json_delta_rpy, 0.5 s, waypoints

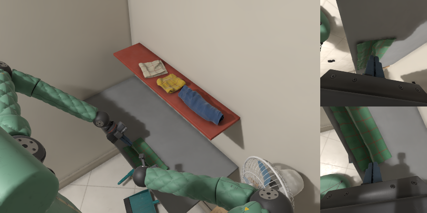R 524 186 52, 43 33 -84, 90 -20 38, 2. L 520 410 51, 42 -54 -73, 89 8 45, 2. Base. Camera 208 -330 1164, 39 57 -72, 82 -57 0

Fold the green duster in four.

{"right": {"position": {"x": -7.2, "y": 0.7, "z": -7.6}, "rotation": {"roll": 0.4, "pitch": -2.3, "yaw": 0.0}, "grip": 0.00}, "left": {"position": {"x": -7.7, "y": 0.8, "z": -7.7}, "rotation": {"roll": 0.3, "pitch": -2.4, "yaw": 0.0}, "grip": 0.03}}
